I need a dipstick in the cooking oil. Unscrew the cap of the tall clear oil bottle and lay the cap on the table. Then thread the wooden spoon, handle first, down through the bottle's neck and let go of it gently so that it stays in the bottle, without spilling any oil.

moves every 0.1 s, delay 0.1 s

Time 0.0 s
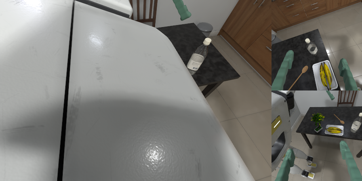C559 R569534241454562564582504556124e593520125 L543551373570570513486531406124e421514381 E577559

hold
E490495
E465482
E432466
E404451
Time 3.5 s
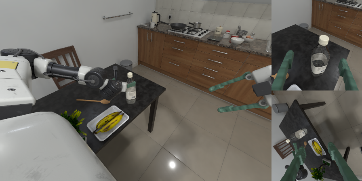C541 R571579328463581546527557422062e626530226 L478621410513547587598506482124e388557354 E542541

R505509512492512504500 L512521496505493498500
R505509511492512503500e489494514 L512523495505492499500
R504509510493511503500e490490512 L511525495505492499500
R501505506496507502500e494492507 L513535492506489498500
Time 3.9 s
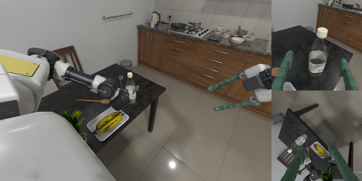C541 R573584333466584542509547412062e621528231 L483630408504540591600505493124e403560360 E542541

R500500503 L519539491509487497500
L518539489508487498500
R502501500 L515530492507490499500
L508516495504495499500
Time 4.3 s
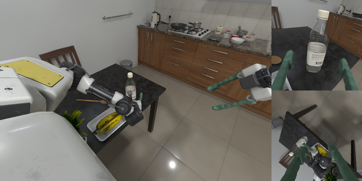C541 R574585335466585541505545411062e620527233 L490646404489529595599501511124e424576361 E542541

hold
hold
hold
L498504515499499500500
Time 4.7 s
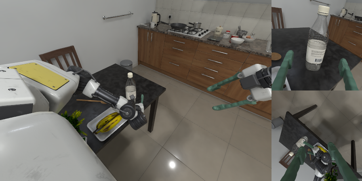C541 R574585334467585542505546411062e621527233 L492648403487527595599500514124e431580360 E542541

R500500500 L496509530
L494512540500499500500
L494513543500499500490
L494511541
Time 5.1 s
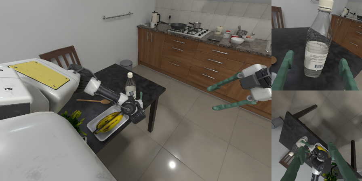C541 R574585334466585542505546411062e621527233 L490652416485527595599500516124e432579361 E542541

L494510535499499500482
L496508529
L496506523499500500460
L497503514500501500460
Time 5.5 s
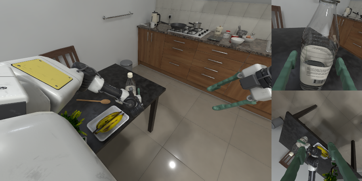C541 R574585334467585542505546411062e620527233 L488656431483527595599500517104e436577362 E542541

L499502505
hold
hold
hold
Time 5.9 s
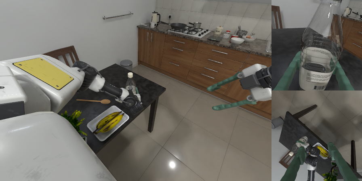C541 R574585334466585542505546411062e621527233 L487657434484527595599500516075e437576362 E542541

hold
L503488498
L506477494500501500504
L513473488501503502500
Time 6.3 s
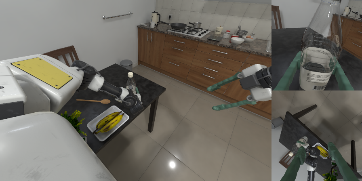C541 R574585334466585541505545411062e620527233 L488654432485528595599500516074e436575362 E542541

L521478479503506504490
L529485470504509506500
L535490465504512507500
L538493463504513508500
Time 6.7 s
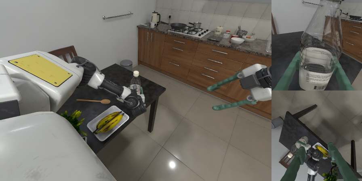C541 R574585334466585541505546411062e621527233 L498646422494524597600507505078e437571364 E542541

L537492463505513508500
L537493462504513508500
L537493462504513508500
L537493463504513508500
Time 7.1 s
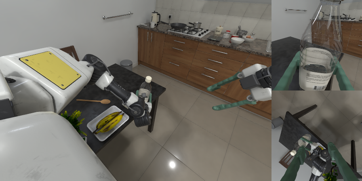C541 R574585334466585541505545411062e620527233 L514644406511518598597519486078e448569364 E542541

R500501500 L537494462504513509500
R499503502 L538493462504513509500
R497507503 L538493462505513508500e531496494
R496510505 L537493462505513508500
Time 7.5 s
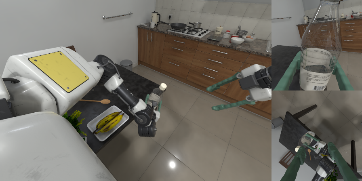C541 R574585335466585541505545411062e620527233 L530641390528515595589532469074e460569362 E542541

R495512505 L537494461504513508500
R495511506 L537492462504513508504
R495511505 L536494462504513508500
R496509504 L534494465504513508500
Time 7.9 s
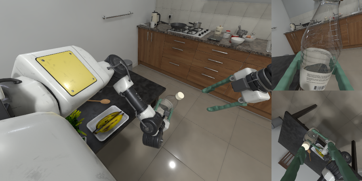C541 R571590337466585541505545411062e619529235 L546638373544513589577545455073e473567358 E542541

R497507503 L529495470503511507500
R499504502 L517496482502506504500
hold
hold
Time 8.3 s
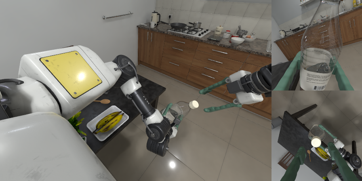C541 R570592338466585541505545411062e618531237 L555636363554514583568552448073e481566354 E542541

hold
R497509505
R494518511499500499497
R492522513 L500500500
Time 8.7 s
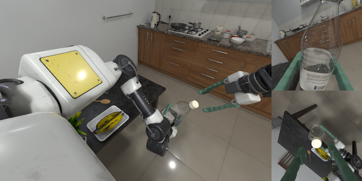C541 R570595340467585541505545411062e617532238 L555636363554513583567552448073e482565354 E542541

R492519512
R493518509
R495514506500500499467
R496508503
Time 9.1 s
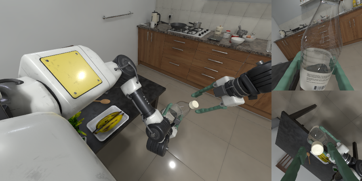C541 R567603344467585540505544410056e613536242 L555636363554513583568552448073e482565354 E542541

R498503502
hold
hold
hold
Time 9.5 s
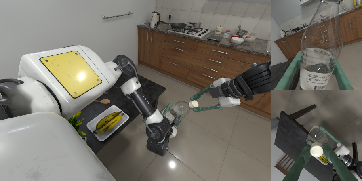C541 R566605345468586540506544410035e612537244 L555636363554514583568552448073e482565354 E542541

R500500500503493497500
R500500500507485493500
R500501500510474488500
R500500500513466484500e500484498
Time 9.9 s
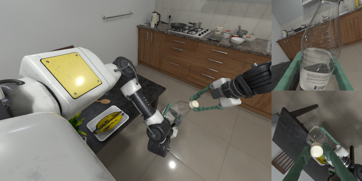C541 R566605345467586540520548414035e612536244 L555636363552512585569552450073e481567354 E542541

R500499500515461481500
R499499499516459480500
R500499500516459480500
R500500500516459481500
